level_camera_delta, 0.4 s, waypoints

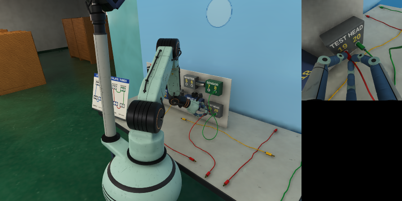R 318 630 1138, 83 54 12, -24 54 -81, 11, tips 0 -21 147, 9 3 143, -10 3 143. Base. Camera 738, -3 41 91, 100 7 0

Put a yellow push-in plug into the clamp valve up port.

R481486498499499502519t500499499i511509504m491508504 B500500500
